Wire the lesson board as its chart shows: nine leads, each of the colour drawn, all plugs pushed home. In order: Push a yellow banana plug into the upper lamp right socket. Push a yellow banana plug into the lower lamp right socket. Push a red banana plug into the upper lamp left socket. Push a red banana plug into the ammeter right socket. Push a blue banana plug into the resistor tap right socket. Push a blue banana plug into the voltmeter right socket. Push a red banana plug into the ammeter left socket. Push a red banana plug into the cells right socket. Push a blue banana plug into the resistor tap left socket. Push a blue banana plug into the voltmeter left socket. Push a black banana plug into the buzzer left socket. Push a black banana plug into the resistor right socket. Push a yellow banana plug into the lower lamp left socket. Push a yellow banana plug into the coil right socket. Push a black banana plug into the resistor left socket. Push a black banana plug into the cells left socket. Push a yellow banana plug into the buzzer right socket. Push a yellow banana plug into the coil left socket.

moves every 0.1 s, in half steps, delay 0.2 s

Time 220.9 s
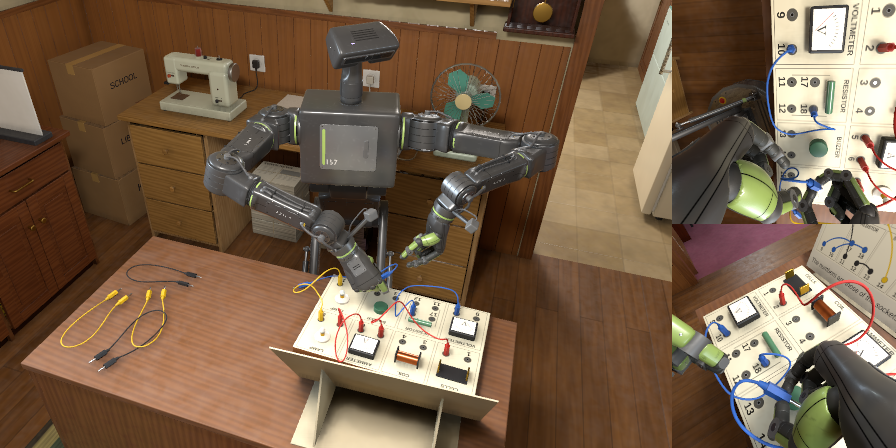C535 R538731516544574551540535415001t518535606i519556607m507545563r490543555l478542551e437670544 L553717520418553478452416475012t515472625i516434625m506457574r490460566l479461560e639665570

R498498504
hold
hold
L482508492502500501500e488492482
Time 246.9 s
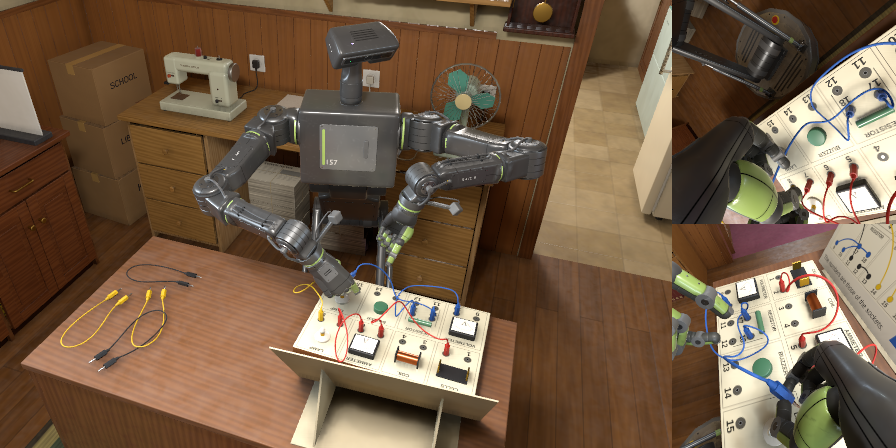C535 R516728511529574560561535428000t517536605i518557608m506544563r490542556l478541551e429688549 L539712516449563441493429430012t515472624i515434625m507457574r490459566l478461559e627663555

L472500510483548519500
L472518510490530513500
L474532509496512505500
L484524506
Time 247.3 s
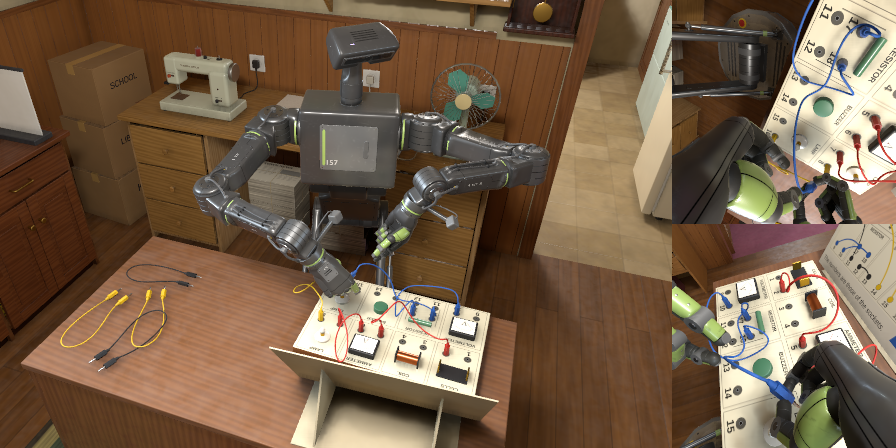C535 R516727511529574560561535428000t517536605i518557608m506544563r490542556l478541551e429688549 L532713518424548456482420443012t515472624i515434625m507457574r490459566l478461559e629669556

L494508504
L499500502500500500500
hold
hold
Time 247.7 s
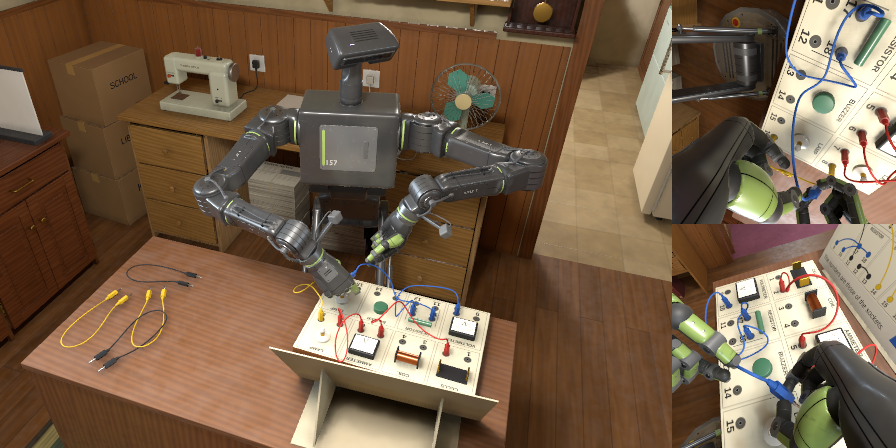C535 R516727511529574560561535428000t517536605i518557608m506544563r490542556l478541551e429688549 L530716519423547457481419444012t515472624i515434625m507457574r490459566l478461559e628670555

hold
hold
L496490498498508490500e486480487
Re501494498 L492484492496518479500e470472469
L490478487493526471500e453466462
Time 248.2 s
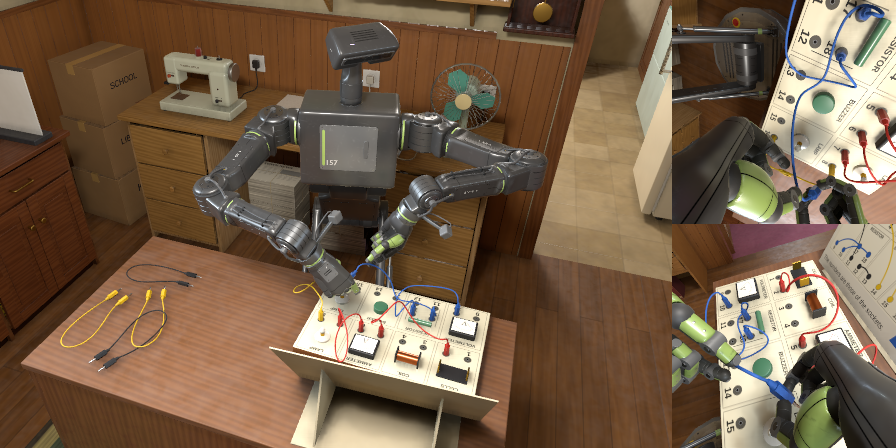C535 R516727511529574560561535428000t517536605i518557608m506544563r490542556l478541551e429688549 L530716518423549459478419445012t515472624i515434625m507457574r490459566l478461559e627669554

L489476486493530466500e446464459
L489476486493530462500e437460459
L489476486492530464500
L490480489493524471500
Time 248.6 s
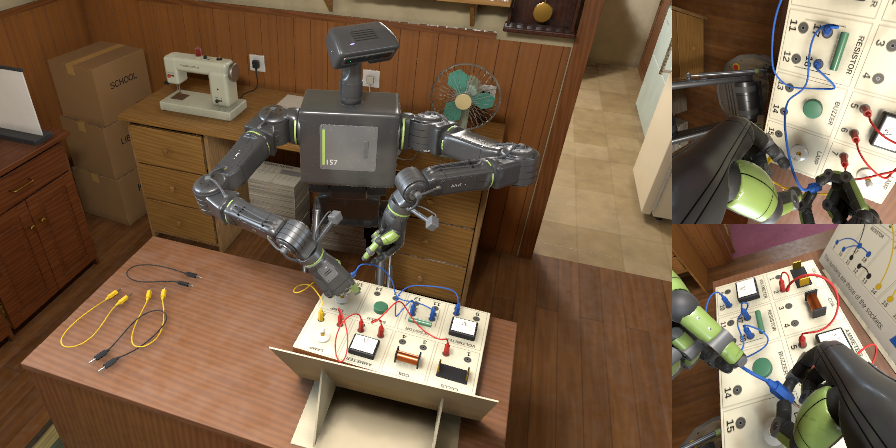C535 R516727511529574560561535428000t517536605i518557608m506544563r490542556l478541551e428687549 L528712515430566472448426457012t515472624i515434625m507457574r490459566l478461559e616661546

L492482492494518478500
Rt503511495m500501500r499501499 L496492498497510488500
L498496499
hold
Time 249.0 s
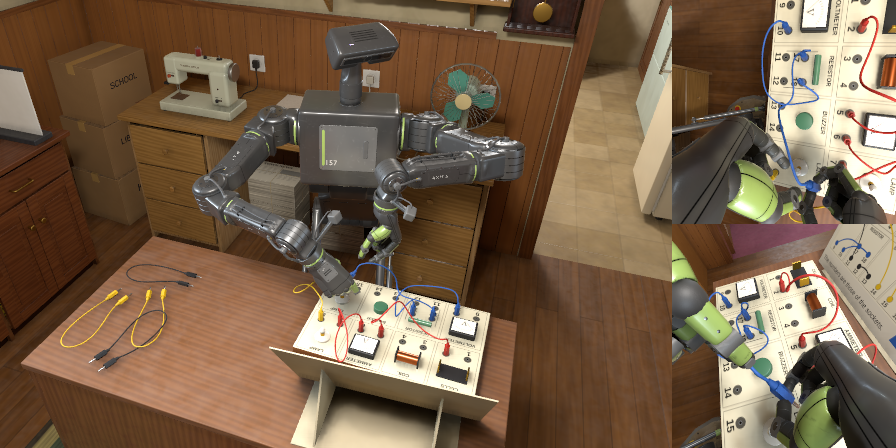C535 R516727511529574560561535428000t517536605i518557608m506544563r490542556l478541551e428687549 L527709514439576479430435469012t515472624i515434625m507457574r490459566l478461559e607656542

hold
hold
hold
hold
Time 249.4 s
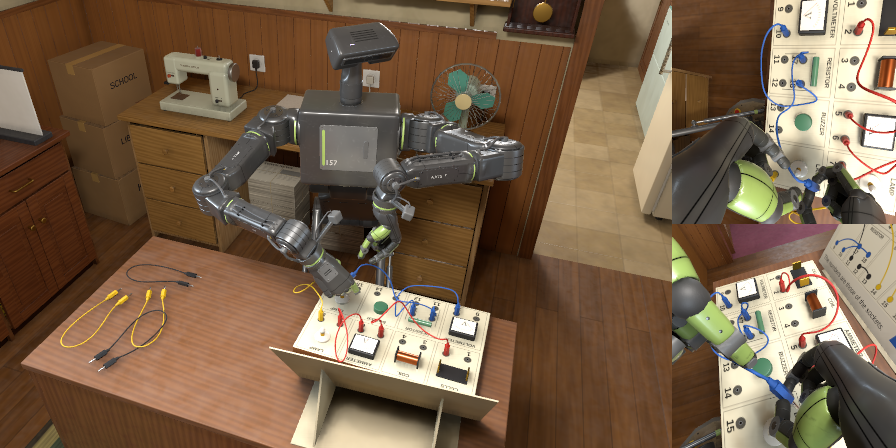C535 R516727511529574560561535428000t518536605i518557608m506545563r489543556l478541551e428688549 L527709513439576478430435469012t515472624i515434625m507457574r490459566l478461559e607656542

hold
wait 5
L492510499502504501500e495550487
L484520497503508503500e482608477
Re503506499 L489518495503506503500e479630482
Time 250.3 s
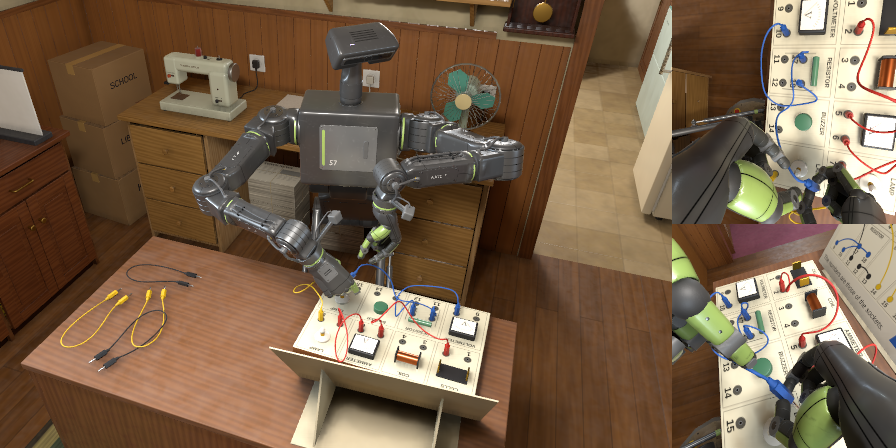C535 R516727511529574560561535428000t518536605i518557608m506545563r489543556l478541551e428687549 L526710513438576480430435469012t515472624i515434625m507457574r490459566l478461559e606660541

L497508497501500503500i500501500e483584493
hold
hold
hold
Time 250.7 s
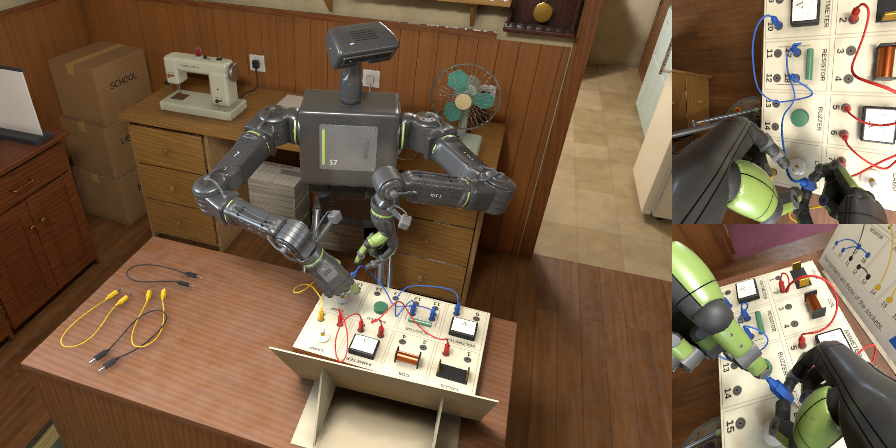C535 R516727511529574560561535428000t518536605i518557608m506545563r489543556l478541551e428687549 L525712512437575482431434469012t515472624i515434626m507457574r490459566l478461559e604677539

hold
L503494503
L518476508e511500505
L535458511e514510508
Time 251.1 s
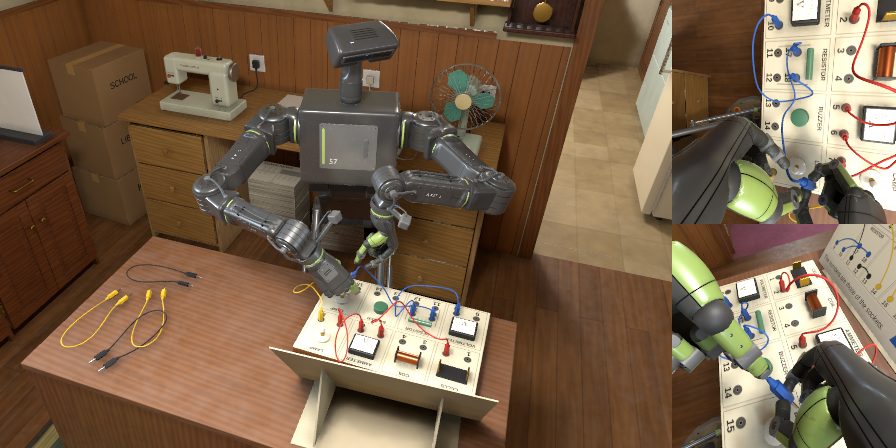C535 R516727511529574560561535428000t518536605i518557608m506545563r489543556l478541551e428687549 L525712512437575482431434470012t515472624i515434626m507457574r490459566l478461559e604677539

L540450513e514516508
L536456513e510510507
L520474509
hold
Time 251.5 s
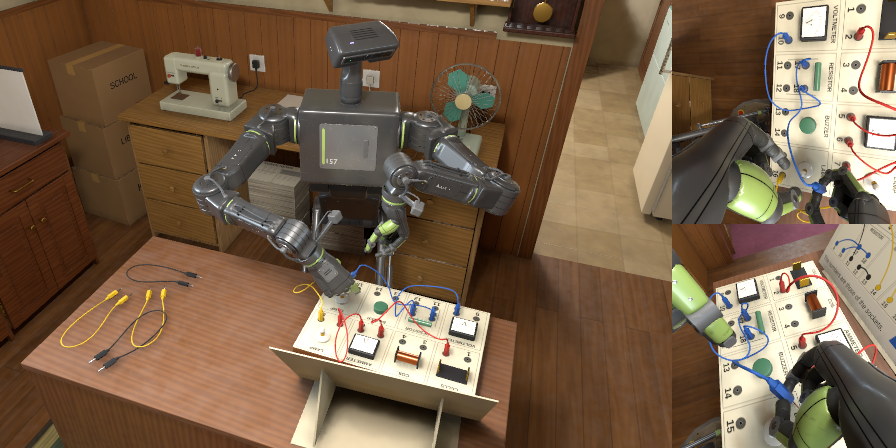C535 R516727511529574560561535428000t518536605i518557608m506545563r489543556l478541551e428688549 L533703515437575481431434470012t515472624i515434626m507457574r490459566l478461559e608680541

Rt500511494
hold
L498500504
L484512506502502501500e499490497
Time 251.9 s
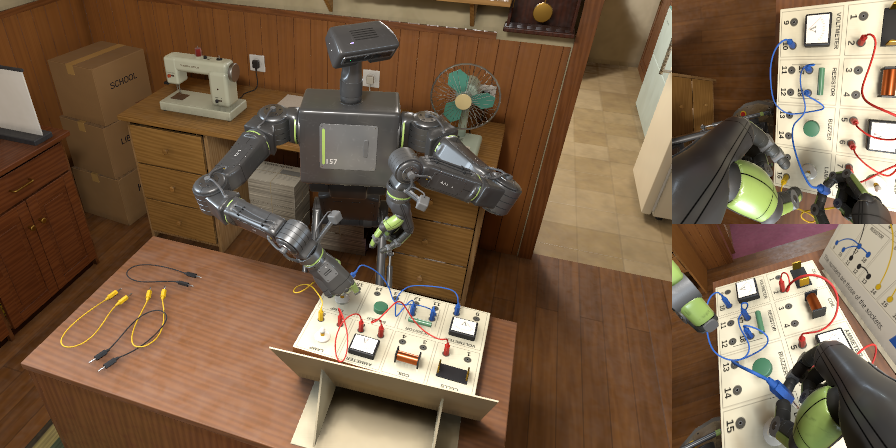C535 R516727511529574560561535428000t517537605i518557608m506545563r489543556l478541551e428687549 L534702515437575482431434470012t515472624i515434626m507457574r490459566l478461559e608679541

L467530510e492486494
L456542505500502500500e482488490
L451548496e471504487
L455552487e469518486
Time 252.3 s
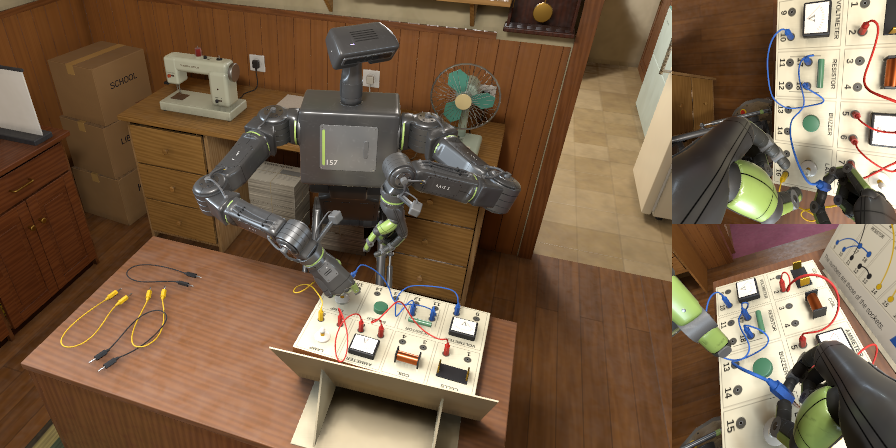C535 R516727511529574560561534428000t517537605i518557608m506545563r489543556l478541551e428687549 L528708516436575483431434470012t515472624i515434626m507457574r490459566l478461559e606677540

L461548483
L476532485e477512492
L490510493e494494498
Le498496499
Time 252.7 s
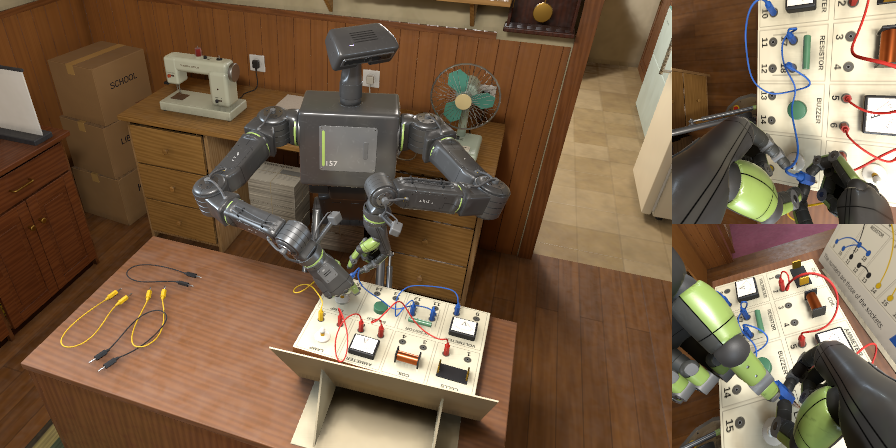C535 R516727511529574560561535428000t517537605i518557608m506545563r489543556l478541551e428688549 L520718512436575483431434470012t515472624i515434625m507457574r490459566l478461559e600680537

hold
hold
Li499500500
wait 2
R503492508
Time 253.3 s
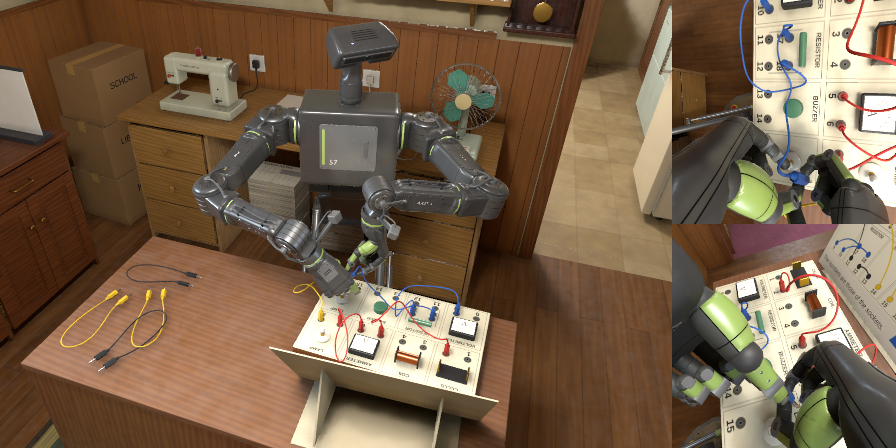C535 R516727511529574560561535428000t517537605i518557608m506545563r489543556l478541551e428688549 L519719512436575483431434470012t515472624i515434626m507457574r490459566l478461559e600680537

R506488516
R503490512
R501494507 Li500501500
hold
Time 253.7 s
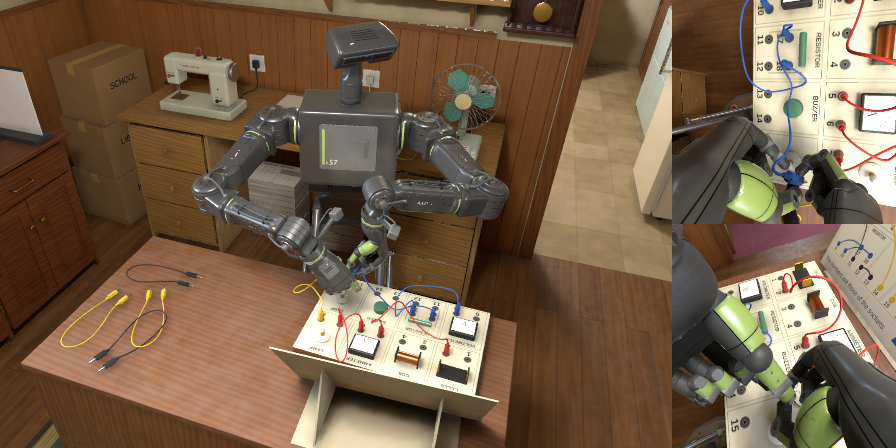C535 R517726513529574560561535428000t517537605i518557608m506545563r489543556l478541551e428687549 L519718512436575483431434470012t515472624i515434626m507457574r490459566l478461559e600680537

hold
Rt502510495 Lt500495500i501506500
hold
Li501507500
Lt500496500i501507500
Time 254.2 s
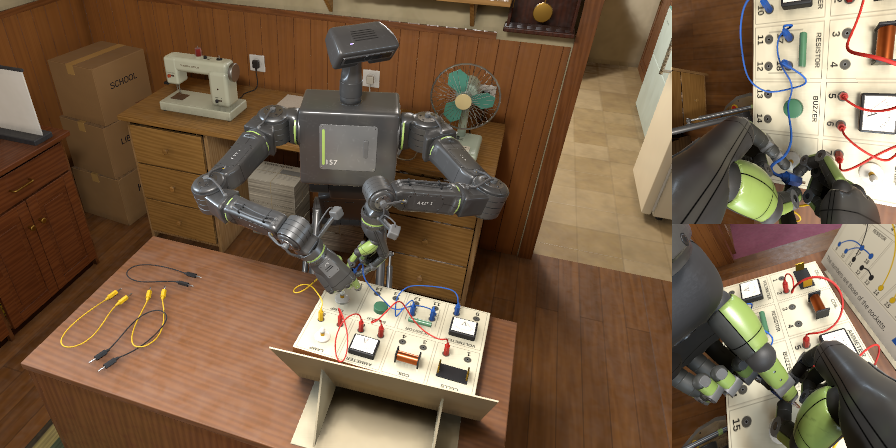C535 R517726513529574560561535428000t517537605i518557608m506545563r489543556l478541551e428687549 L519718512436575483431434470008t515470624i515437626m507457574r490459566l478461559e600680537

Lt500496500i501507499
Lt499496500i500502499
Lt500497499i501507498
Lt501489496i502516495m500500498r500500498l501500499
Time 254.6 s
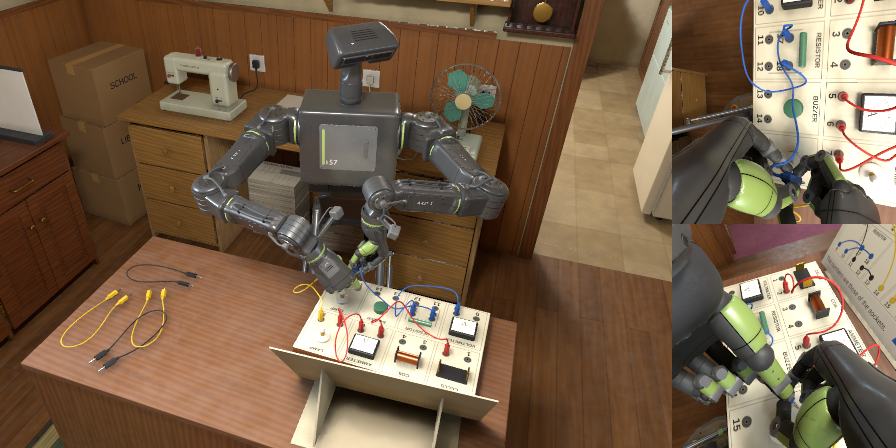C535 R517726513529574560561535428000t518536605i518557608m506545563r489543556l478541551e428687549 L519719512436575483431434470002t515466625i516441626m506457574r490459566l478461559e600680537

Lt502481493i504524491m500500497r500500497l501500497
Lt502478491i505526488m500500497r500500497
L499498502i505525489m500500497r500500497l501500497
Lm500500497r500500497
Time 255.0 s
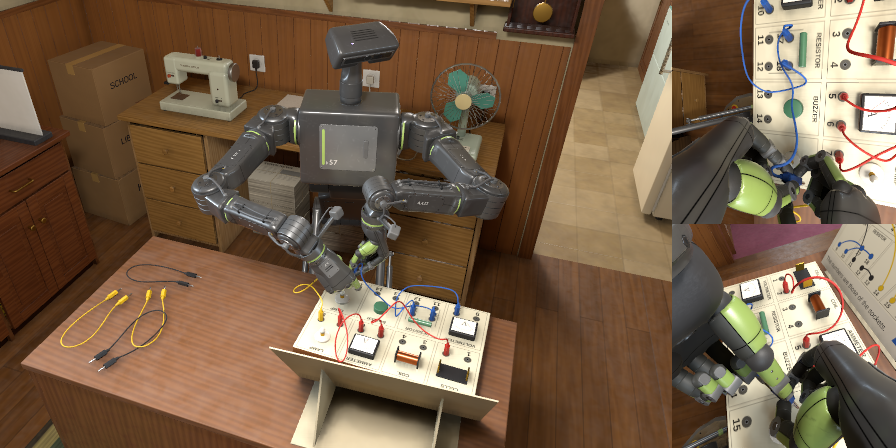C535 R517726513529574560561535428000t517536605i519557608m506545563r489543556l478541551e428687549 L519719512436575483431434470000t515465624i516444626m507457571r490459563l479461557e600680537

Lm500500497r500500497l500499498
Li505525489m500500497r500500497l500500498
hold
L499498502m500500497r500499497l500499498
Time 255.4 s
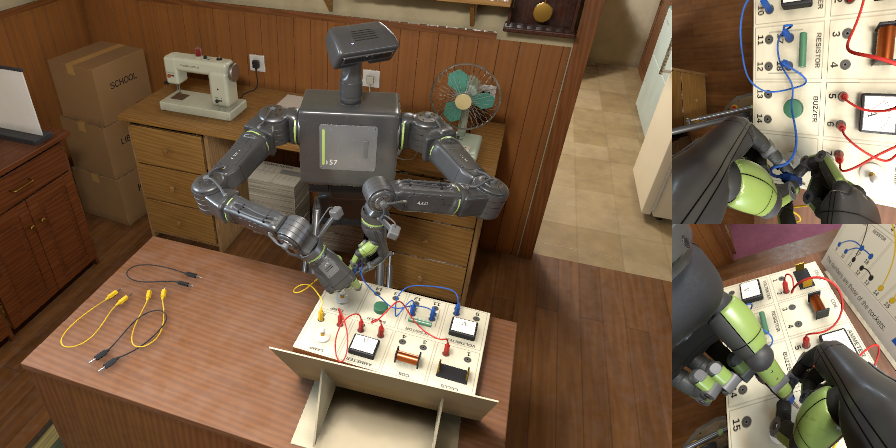C535 R517726513529574560561535428000t518536605i518557608m506545563r489543556l478541551e428687549 L519719512436575483431434470000t515465624i516444626m507457567r490459559l479460554e600680537

hold
hold
Rt501506497i502492496 Lm500499498r499499499l500499499
Rt500501500i500498500
Rt500498500i499502500
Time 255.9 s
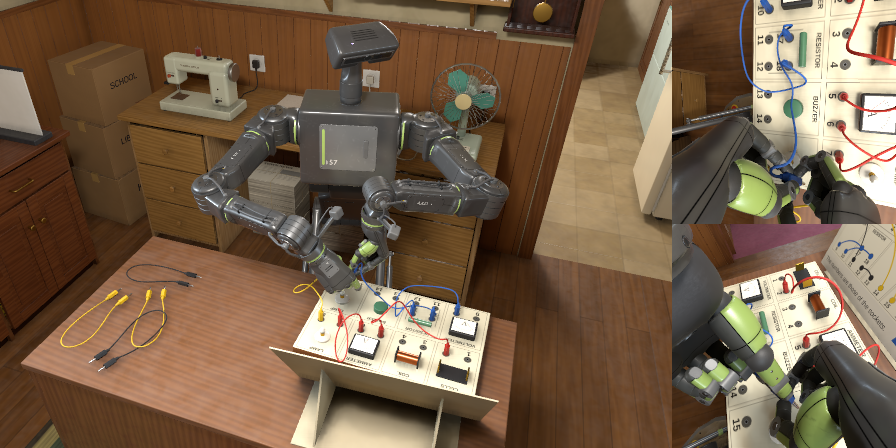C535 R517726513529574560561535428000t518536605i519557608m506545563r489543556l478541551e428687549 L519719512436575483431434470000t515465624i516444626m507456564r490459557l479459552e600680537

Rt500497500i499504500
Rt500494500i499508499m500499502r500499501l500499501
Rt500492502m500499505l500499504
Rt500496501m500498507r500498506l500499503
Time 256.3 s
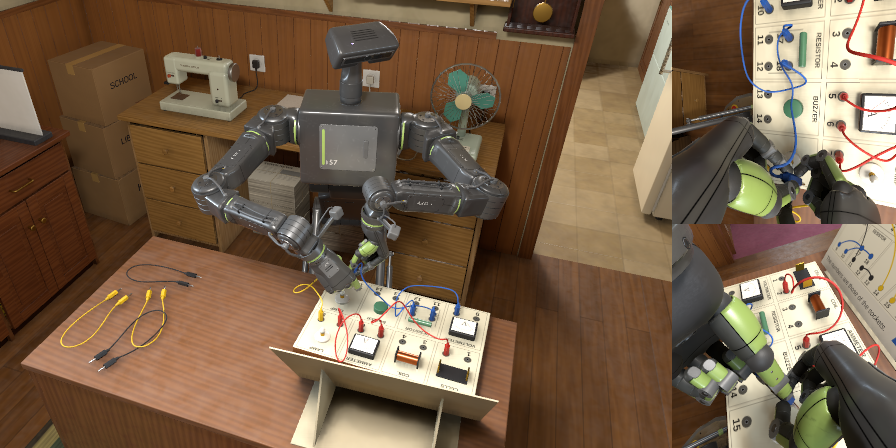C535 R517726513529574560561535428005t517533605i518561608m506545563r489543556l478541551e428687549 L519719512436575483431434470000t515465624i516444626m507455563r490458556l478458551e600680537

Rm500499507r500499504l501499506
Rm500500505
Rm500501503r500500502l501499504
R491502496m500500502
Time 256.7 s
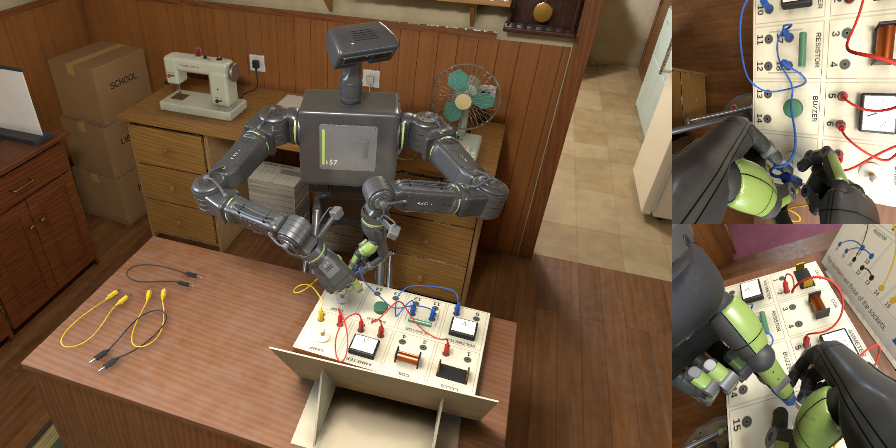C535 R517726513529574560561535428012t517528606i517566607m506543571r490541561l478540557e428687549 L519719512436575483431434470000t515465624i516444626m507455563r490458556l478458551e600680537

R470512485r500500502
R440516478497502501500m500500501r500500502 L506492502500498500500
R409510484492502503500r500500502e449496528 L521480507501494498500
R386502492486504507500r500500502e430484540 L535474509502484496500
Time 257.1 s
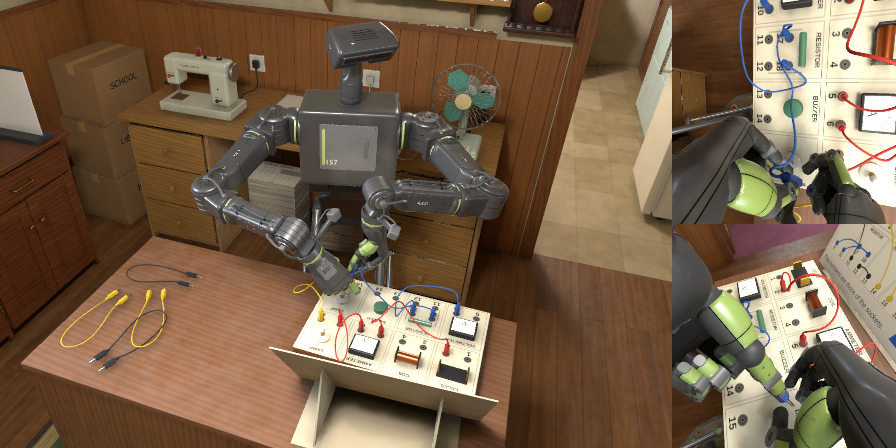C535 R512728511529574560560535428012t517528606i517567607m506543574r490541563l478539559e425688551 L520719512436575483431434470000t515465624i516444626m507455563r490458556l478458551e600680537

R376494499485504509500r500500502 L543484506505466493500
R374494500485504509500 L549496502507452488500
R372496499483506508500 L555502498511442485500
R374494500483506508500 L558504497510438487500e522492510
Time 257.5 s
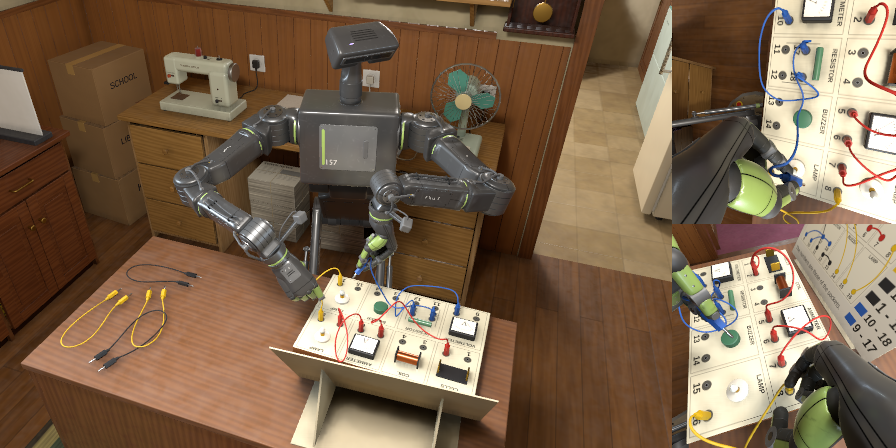C535 R487729508527581552556530423012t517528606i517567607m506543574r490541566l479539560e409685562 L528715512443578474436438455000t515465624i516444626m507455563r490458556l478458551e605678539

R373494501485504509500e448484560 L560504498512436488500e526474509
R375494502484504511500 L560502498514436489500e527476514
R376492500484506511500 L561500496515436491500
R376498500486506511500 L561506496517436492500
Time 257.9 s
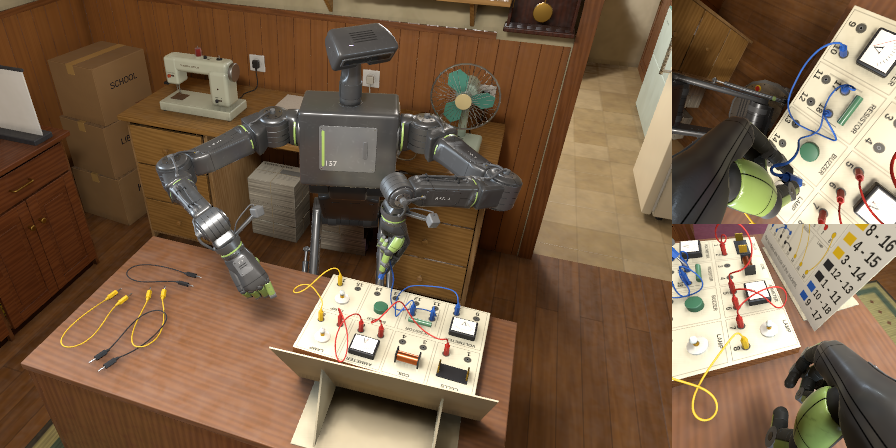C535 R458728507523589540551523417012t517528606i517567607m506543574r490541566l479539560e396682576 L541716511467585459459448425000t515465624i516444626m507455563r490458556l478458551e611674542

R376496500484504511500 L561504496518436495500
R374494500484504511500 L561502494517436496500e531496520
R373494501484506511500 L562502492516436498500
R375494502484506511500 L562504492517434501500
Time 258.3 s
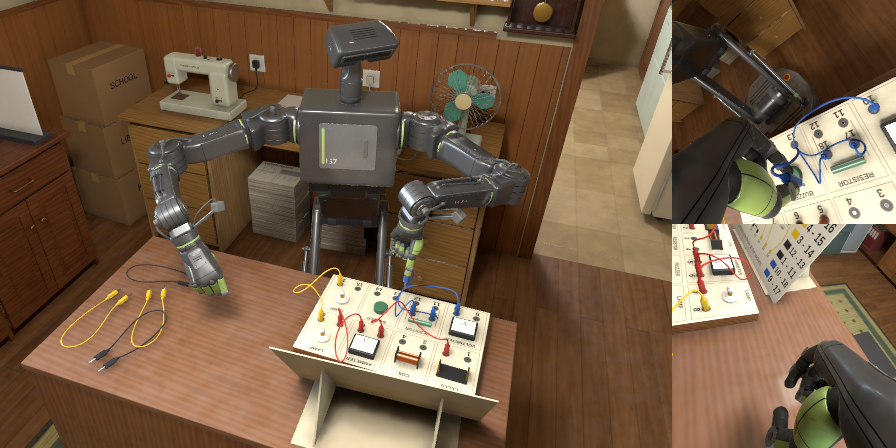C535 R430728506518594528546517413012t517528606i517567607m506543574r490541566l479539560e390681587 L556718510492592461499461408000t515465624i516444626m507455563r490458556l478458551e617674546

R376494500484504511500e489486526 L564504493518436504500
R376494499486504511500e494488515 L565504491517436505500
R376494500486506511500 L567504492515436506500
R377496501484506511500 L566504494514436508500
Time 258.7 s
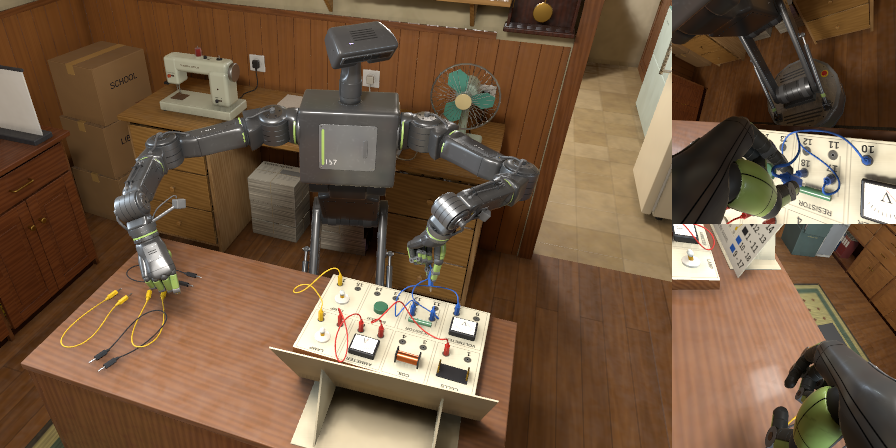C535 R401727505511598516542510410012t517528606i517567607m506543574r490541566l479539560e387679594 L570719508507596474545474415000t515465624i516444626m507455563r490458556l478458551e624675552

R377496501484506513500 L566504494512436512500
R389494500486504511500 L567504492510436513500
R413496499490504509500 L569504493510438513500
R441496500492502508500 L567510492509440515500
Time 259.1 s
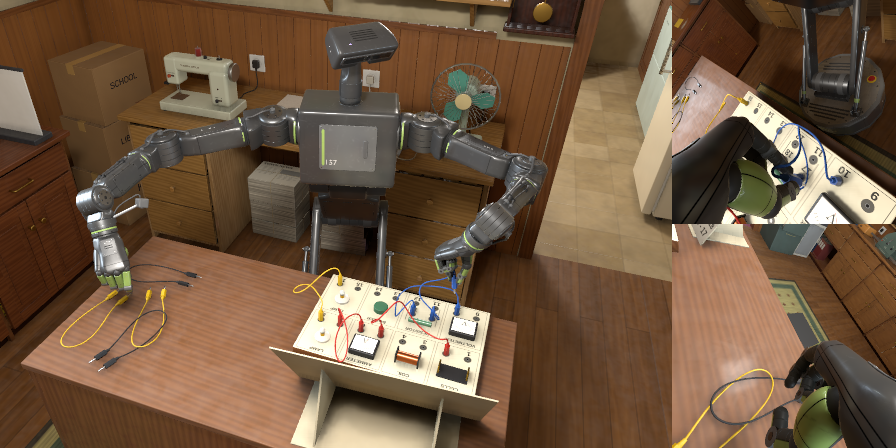C535 R373727504504600504537503407012t517528606i517567607m506543574r490541566l479539560e387680593 L584720507509599489582486445000t515465624i516444626m507455563r490458556l478458551e633677561

R473496501 L561522494507444514500
L549538497505456509500
L526556500502476505500
R502498501 L506564501
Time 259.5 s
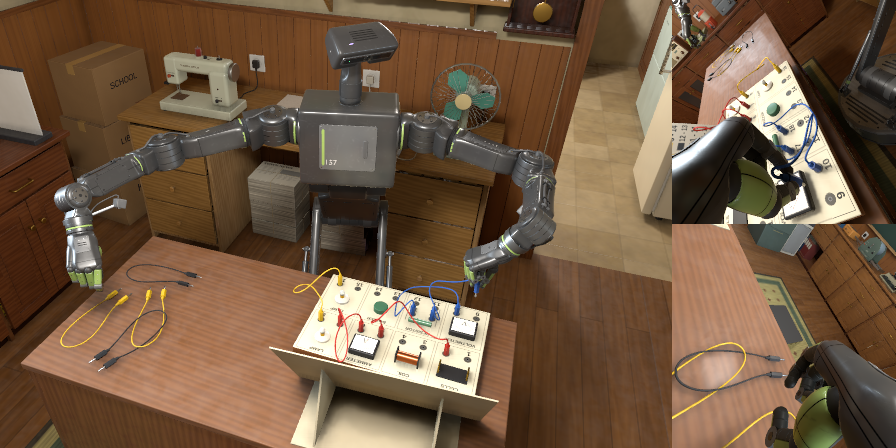C535 R362727504500600500536500407012t517528606i517567607m506543574r490541566l479539560e388680590 L597724505501600498599498485000t515465624i516444626m507455563r490458556l478458551e640679571

L499554502
L499536502
hold
L501502503
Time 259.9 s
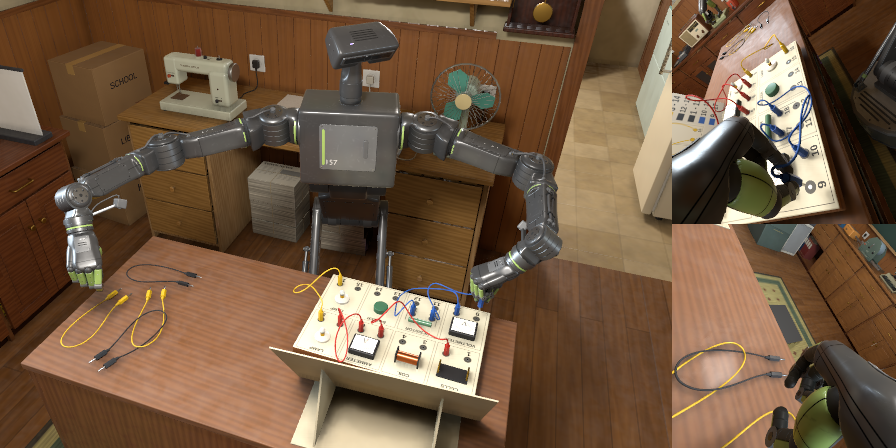C535 R362727504500600500536500407012t517528606i517567607m506543574r490541566l479539560e388680590 L599737505500600499600500491000t515465624i516444626m507455563r490458556l478458551e639683572

hold
hold
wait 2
R504496502
hold
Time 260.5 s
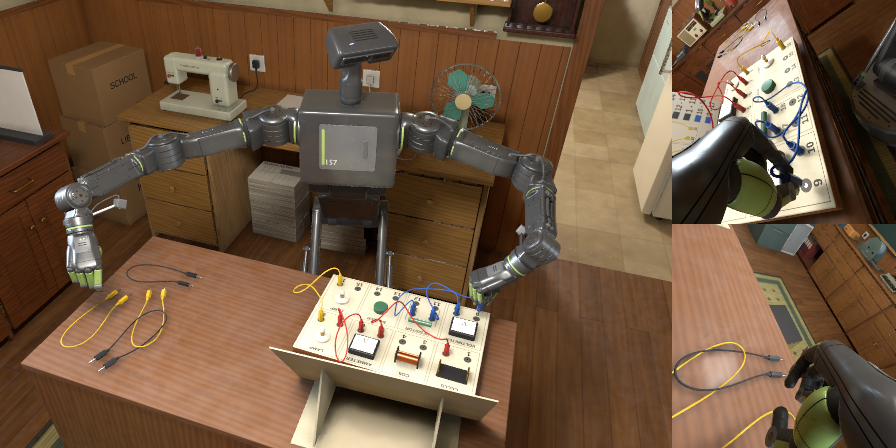C535 R362727504500600500536500407012t517528606i517567607m506543574r490541566l479539560e388680590 L599738505500600499600500491000t515465624i516444626m507455563r490458556l478458551e639683572

hold
L499504502
L498512499502500501500
L496512498
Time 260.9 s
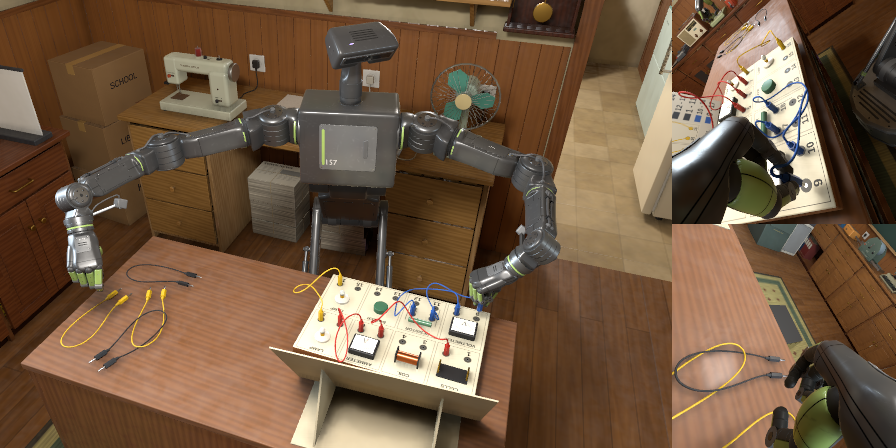C535 R363727504500600500536500407012t517528606i517567607m506543574r490541566l479539560e388680590 L599739505500600499600500491000t515465624i516444626m507455563r490458556l478458551e639683572

L496508498
L498506499
L500506500
L502506501e498496495
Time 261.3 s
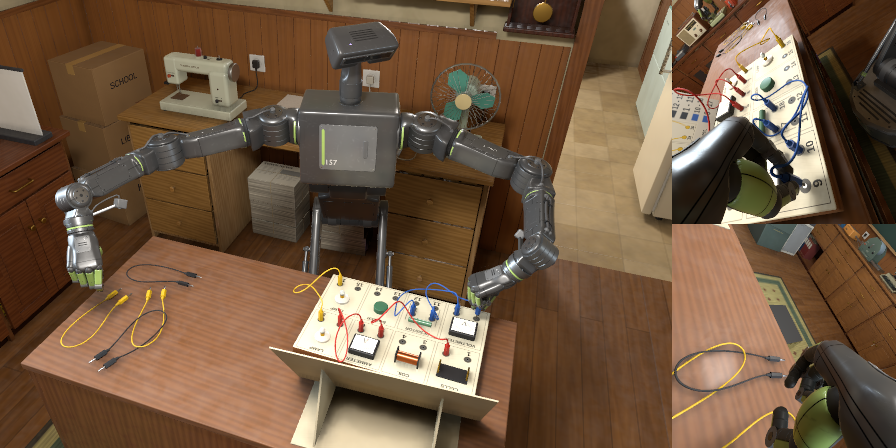C535 R363727504500600500536500407012t517528606i517567607m506543574r490541566l479539560e388680590 L598741504499600500600501491000t515465624i516444626m507455563r490458556l478458551e638684570

L501508503
hold
hold
hold
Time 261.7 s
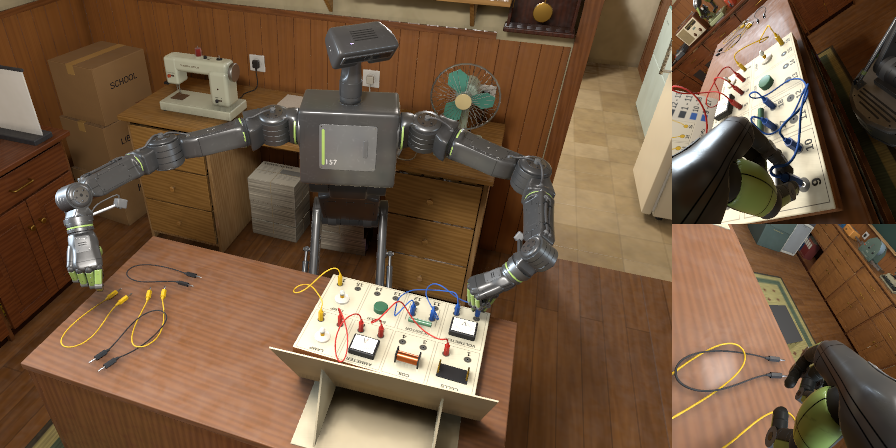C535 R363727504500600500536500407012t517528606i517567607m506543574r490541566l479539560e388680590 L598742504500600500600500491000t515465624i516444626m507455563r490458556l478458551e638684570

L502508501t503476491i505526488m500499500r500499499
L504516502
L503520503
L501518503
